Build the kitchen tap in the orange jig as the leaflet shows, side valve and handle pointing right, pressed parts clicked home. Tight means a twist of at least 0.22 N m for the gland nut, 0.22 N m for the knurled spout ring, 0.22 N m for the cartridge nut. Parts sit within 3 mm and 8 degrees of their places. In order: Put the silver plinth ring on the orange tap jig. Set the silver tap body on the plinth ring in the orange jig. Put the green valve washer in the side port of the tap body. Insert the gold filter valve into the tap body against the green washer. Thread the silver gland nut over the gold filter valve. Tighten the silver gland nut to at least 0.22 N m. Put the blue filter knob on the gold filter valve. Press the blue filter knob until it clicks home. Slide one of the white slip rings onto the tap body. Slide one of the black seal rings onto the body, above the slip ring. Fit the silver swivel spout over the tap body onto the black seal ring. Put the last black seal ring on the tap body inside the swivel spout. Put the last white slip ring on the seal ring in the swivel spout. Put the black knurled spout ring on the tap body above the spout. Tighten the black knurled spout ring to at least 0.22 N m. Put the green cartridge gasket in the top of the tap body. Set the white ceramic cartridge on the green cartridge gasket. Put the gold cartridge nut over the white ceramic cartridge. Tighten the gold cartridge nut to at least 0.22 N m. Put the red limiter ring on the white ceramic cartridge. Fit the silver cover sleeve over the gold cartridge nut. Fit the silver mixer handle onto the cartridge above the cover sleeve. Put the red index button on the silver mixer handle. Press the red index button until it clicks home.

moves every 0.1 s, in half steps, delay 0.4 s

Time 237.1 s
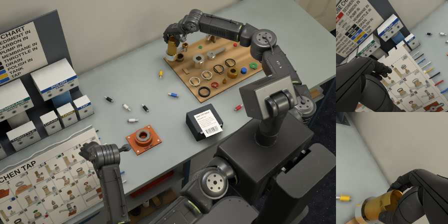C556 R502854571501600501416501554034t513516604i518562605m504563606r489555602l477558592e589804528 L442823416500600500565500424081t513510603i518411604m503410605r489410602l476412586e478810332

R444480354502500496500e445474472
R449480355e442472468
R452482352502500496500e436476463
R460484351e435478460
R462486350502500496500e435480455
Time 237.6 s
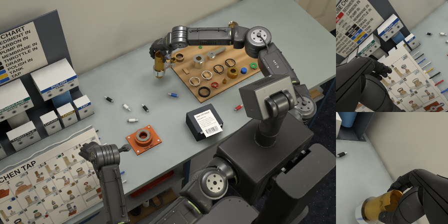C556 R488850544503600502416501554034t513516604i518562605m504563606r490556603l477558592e582798524 L442823416500600500565500424081t513510603i518411604m503410605r489410602l476412586e478810332

R468490348e437478452
R473494347502498496500
R478498347
R482504347
R488514357501500498500
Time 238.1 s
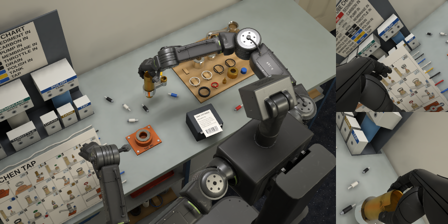C556 R479848516505600503416503554034t513516604i518562605m504563606r490556603l477558592e570794517 L442823416500600500565500424081t513510603i518411604m503410605r489410602l476412586e478810332

R495524374501500498500e442526447
R500530408e455534461
R503532441501500498500
R504524471
hold
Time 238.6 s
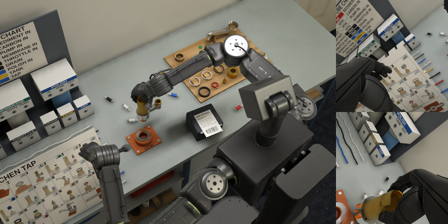C556 R474849486506600504416503554034t513516604i518562605m504563606r490556603l477558592e558793506 L442823415500600500565500424081t513510603i518411604m503410605r489410602l476412586e478810332

hold
hold
hold
R504492500506502501500
R507490499511502501500
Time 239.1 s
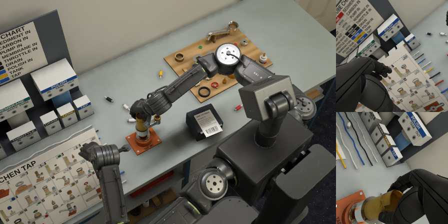C556 R474855477507600504416504554034t513516604i518562605m504563606r490556603l477558592e554797503 L442823416500600500565500424081t513510603i518411604m503410605r489410602l476412586e478810332

R507490499511502501500
hold
hold
hold
hold
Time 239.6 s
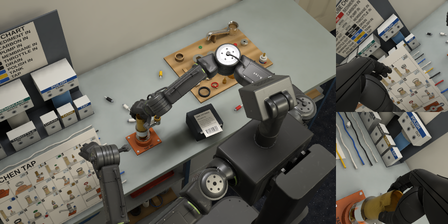C556 R474855477507599507416502555034t513516604i518562605m504563606r490556603l477558592e554797503 L442823416500600500565500424081t513510603i518411604m503410605r489410602l476412586e478810332

R504498497501500498500
R504504497e495516497
R504508497e497524501
R504510500e498530504
R504510500t504537485m501485495r500498499
R504510500
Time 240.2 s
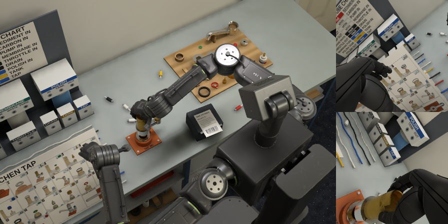C556 R474855477507599509416501555034t513516604i518562605m504563606r490556603l477558592e553797502 L442823416500600500565500424081t513510603i518411604m503410605r489410602l476412586e478810332

R503508499
R503508499
R503508499
R503510499
R504510500
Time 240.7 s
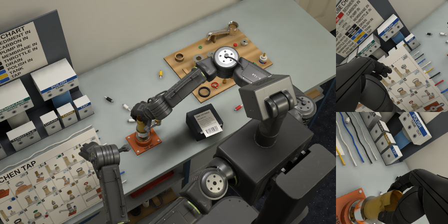C556 R475859477508599509416501555034t514516604i518562605m504563606r489556602l477558592e553801503 L442823416500600500565500424081t513510603i518411604m503410605r489410602l476412586e478809332

R504510500
R505508498
R503508499
R503504499
R503500499
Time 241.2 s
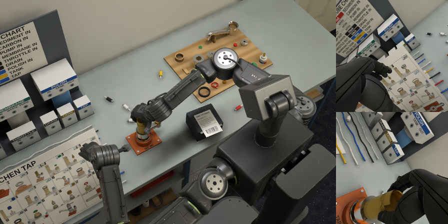C556 R474862477508599509416501555034t514516604i518562605m504563606r489555602l477558592e553803503 L442823416500600500565500424081t513510603i518411604m503410605r489410602l476412586e478809332

hold
hold
hold
R503496499
R503500499500496500500
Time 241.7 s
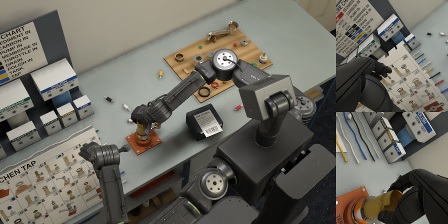C556 R474863477508599509416501555034t514516604i518562605m504563606r489555602l477558592e553804503 L442823416500600500565500424081t513510603i518411604m503410605r489410602l476412586e478809332

R503504499e501520503
R504506500e503528504
R505508498
R504510500
R503514499t502537485r501498499
R504518500
R504522500
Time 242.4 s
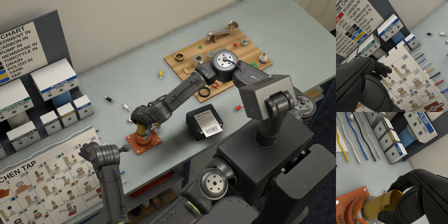C556 R474864477507599509415501553034t514516604i518562605m504563606r489555602l477558592e553807503 L442823416500600500565500424081t513510603i518411604m503410605r489410602l476412586e478809332

R504526500r501496499
R504526500t503537485i499479494m500488496r500496499
R504526500
hold
hold
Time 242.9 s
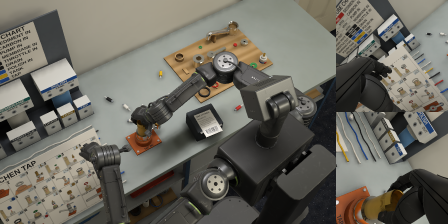C556 R474865476507599510416500554034t514516604i518562605m504563605r490555602l477558592e553809503 L443823415500600500565500424081t513510603i518411604m503410605r489410602l476412586e478809332

R503518499
R503512499
R503508499
R504508500t502529491i498484496m500490498r500498499
R504506500t500510498i499495499m500497499r500499500
Rt500499500i500501500m500501500r500501500l500501500
R504504500t500499500r500501500l500502500
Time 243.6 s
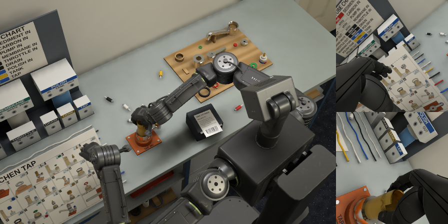C556 R474865476507599510416501554033t514516604i519561605m503563605r489555602l477558592e553809503 L443823415500600500565500424081t513510603i518411604m503410605r489410602l476412586e478809333

R504502500t500499500i500501500m500502500r500502500l500503500
R504492500t500499500i500502500m500502500r500503500l500503500
R504480500t500495499i500506500m500506500r500507500l500507500
R503464499t499489499i499512500m500510500r500516500l500514500
R503454499t499492500i499509500m500508500r501513500
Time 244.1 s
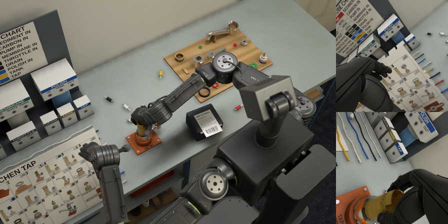C556 R474866477508599509415501553038t514514604i519564605m503565605r489556602l477559592e553809503 L442823416500600500565500424081t513510603i518411604m503410605r489410602l476412586e478810332

R503454499t499496501i499503500m500503500r501509500
R503462499t500500501m500499500
R504476500t500501500
R504486500t500501500
hold
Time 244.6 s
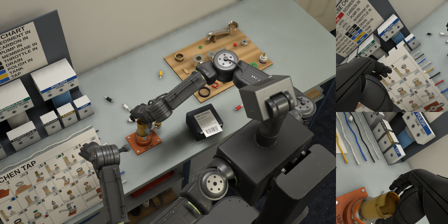C556 R474860476508599509415501553058t513504604i518574605m503574605r490572602l476574592e553806504 L442823416500600500565500424081t513510603i518411604m503410605r489410602l476412586e478809332

hold
hold
hold
Rt500499500i499502500m500495499r500499500
Rt500494500i498507500m501482492r500487497l501494501
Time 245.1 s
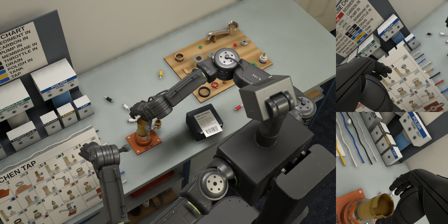C556 R475857476508599509415501553055t513505605i518573605m503573605r490573602l476574592e554805504 L442823416500600500565500424081t513510603i518411604m503410605r489410602l476412586e478809332

Rt500488500i496513500m501470477r501467482l504474497
Rt500486499i496513499m502471467r502465466l506459479
Rt500490498m501483468r502476462l505467462
Rr501494474l501487464
Rr500499487
Rm500500497l500501495
Rr500500498l501500498
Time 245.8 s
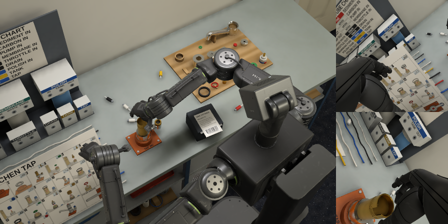C556 R475857476508599509415501553059t513492604i514588604m504539576r491537576l482538580e554805504 L442823416500600500565500424081t513510603i518411604m503410605r489410602l476412586e478809332

R502498501t500507502i499498501r500500499
R504494509t500511499i499493499l500500498
R507488522t500514494i500488493l500500499
R513486549503500499500t500513488i500488488e522480523
R520490580t500510488i500490488e535464533
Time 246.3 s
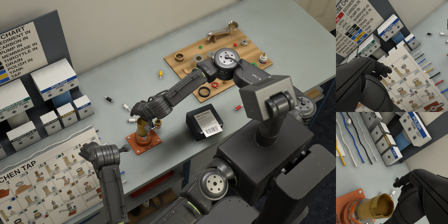C556 R475857477508599509415501553059t513491603i513587605m505537563r492534556l482533551e554805504 L442823416500600500565500424081t513510603i518411604m503410605r489410602l476412586e478809332

R530496617505502498500t501511492i501490493e550448543
R541502643t501510497i501490498e563452553
R552506662506504496500t500504499i500497499
R558510671506504496500t500508498i501492497m500500498r500500498l500500499
R564514672506504496500t500501500i500497500m500499500r500500499l501500500
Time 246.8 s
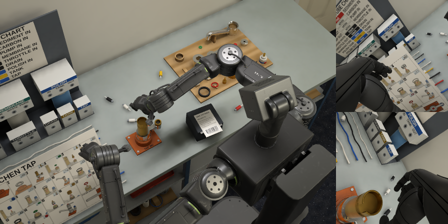C556 R477855487508599511415501553028t513511592i513567592m505537562r491534556l482533550e559800509 L442823415500600500565500424081t513510603i518411604m503410605r489410602l476412586e478810332

R569518673506504496500r500500501l501500500
R574522671507504495500t501499501m500500501r500500501l500500501
R577524670509504496500t500506498i501492497m500500499r500500499l500500499
R582526668509504496500t500501500i500500499m500501500r500501500l499500500
R586526666509502496500i500502500r500501500l500501500e572522530
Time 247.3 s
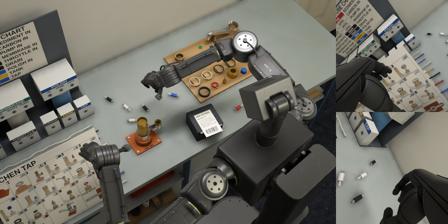C556 R487857520511598514417501555017t514518590i514559591m505536562r492534555l483533550e574798521 L442823416500600500565500424081t513510603i518411604m503410605r489410602l476412586e478810332

R589530663509502496500m500500501r500500501l500500501e564516524
R592530662509504496500
R596534659509504496500
R598536656509504496500
R602542651509504496500
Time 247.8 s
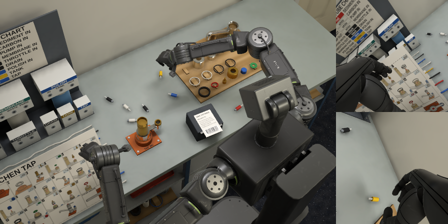C556 R502863553514597519418501557016t514520591i514559591m505537562r492534555l482533550e590802528 L442823416500600500565500424081t513510603i518411604m503410605r489410602l476412586e478810332

R604548648e526538507
R608556641508504497500
R607564634508504497500
R594572614508502497500
R578578589506502496500
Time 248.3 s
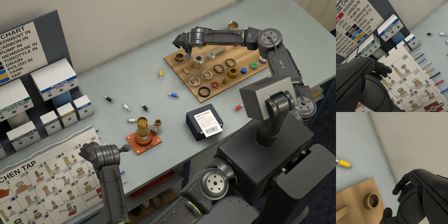C556 R521870584518596523419501559016t514519591i514559591m505536563r492534556l482533551e599808531 L442823416500600500565500424081t513510603i518411604m503410605r489410602l476412586e478810332

R554574557
R532562530
R514540512
R505522503
hold
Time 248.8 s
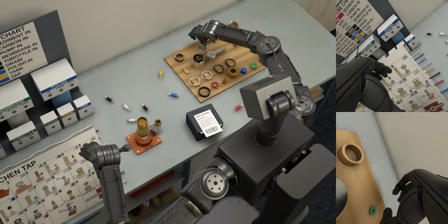C556 R538884605520594526420501560016t514519591i514559591m505536563r492534556l482533551e598819529 L442823416500600500565500424081t513510603i518411604m503410605r489410602l476412586e478810332

hold
hold
hold
hold
hold
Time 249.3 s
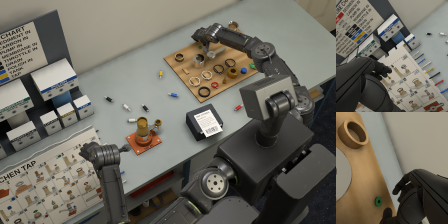C556 R540889607521594527420500560016t514519591i514559591m505536563r492534556l482533551e595823528 L442823416500600500565500424081t513510603i518411604m503410605r489410602l476412586e478810332

R502498496
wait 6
R502512496
R501524494
R501532494
R502532496
R502524496
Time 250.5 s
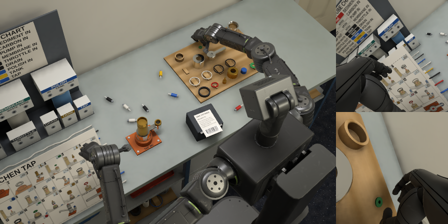C556 R540890607521594527420500560016t514519591i514559591m505536563r492534556l482533551e595824528 L442823416500600500565500424081t513510603i518411604m503410605r489410602l476412586e478810332

R504518497
R502510496
hold
hold
hold
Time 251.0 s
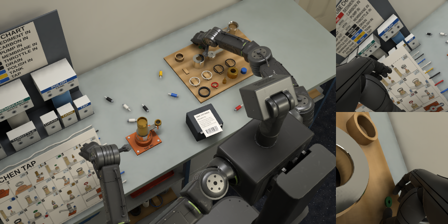C556 R540896607521594527420500560016t514519591i514559591m505536563r492534556l482533551e592828526 L442823416500600500565500424081t513510603i518411604m503410605r489410602l476412586e478810332

Rt501503500i500498501
Rt501505500i500496501
hold
R504502497i500495500
Rt500502500i501495500
Ri501495500
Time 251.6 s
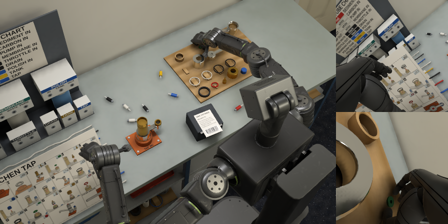C556 R540896607520594527420500560014t514521591i514559591m505536563r492534556l482533551e591828526 L442823416500600500565500424081t513510603i518411604m503410605r489410602l476412586e478810332

Rt500502500i501495500 L503498499
Rt500502500i500495500
Rt500502500i500495500
Rt500502500i500495500
Rt500499499i500498499r500500499l501500499
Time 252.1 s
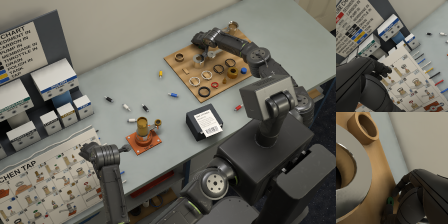C556 R539896607520594527420500560007t514525591i515554592m505536563r492534556l482533551e591828526 L442823415500600500565500424081t513510603i518411604m503410605r489410602l476412586e478810332

Rt500502498i501496498m500500498r500500498l501500498
Rm500500497r500500497
R504500497t501504499i501496499l500500498
Rm500500497r500500498l500500498
Rr500500498
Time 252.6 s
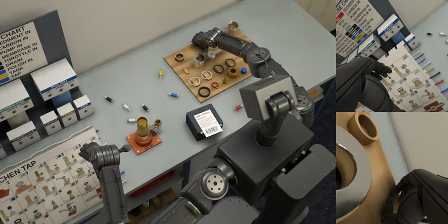C556 R539896607520594527420500560006t514526590i515552591m505536562r492534555l482533550e591828526 L442823415500600500565500424081t513510603i518411604m503410605r489410602l476412586e478810332

Rm500500497r500500498l501500498
hold
Rt500504498i500495498m500500497r500500498l500500498
hold
hold
R502492496
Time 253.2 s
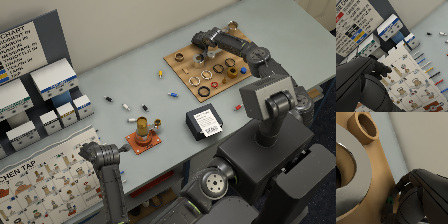C556 R539896607520594527420500560006t515526590i515552592m505536557r492534551l483533546e591828526 L442823415500600500565500424081t513510603i518411604m503410605r489410602l476412586e478810332

R501486494m500501499r500501499l500501499
R500480491t500503499i500496499
R498476490t500502499i500497499m500501501r500501500l500501500
Rm500500502
R501488494r500501501l500500501
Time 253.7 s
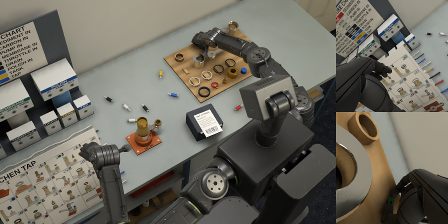C556 R539895606521594527420500560006t515526590i515551592m505537554r492534549l482533545e592828526 L442823416500600500565500424081t513510603i518411604m503410605r489410602l476412586e478810332

Rm500499502
hold
hold
hold
R498484495502496501500
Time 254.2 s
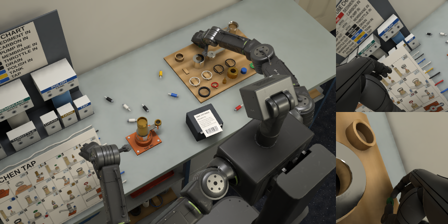C556 R539892605521594527420500560006t515526590i515551592m505537556r492535550l482534545e595825528 L442823416500600500565500424081t513510603i518411604m503410605r489410602l476412586e478810332

R488468489502488501500
R470454471501474503500
R449448451500460504500
R436450427499448506500
R434458410501438507500
R440468397500434509500e544488507
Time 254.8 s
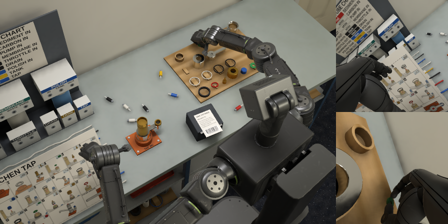C556 R537889604519594529417500556006t515526590i515551592m505536557r492535550l482534545e597823529 L442823416500600500565500424081t513510603i518411604m503410605r489410602l476412586e478810332

R450480387498432508500t500504499i500496498e542496506
R465500381496430507500m500501499e545510500
R479522379496432507500i501496498e541526499
R493544400496440507500t501505498m500501498r500500499l500501499
R501558424496450507500
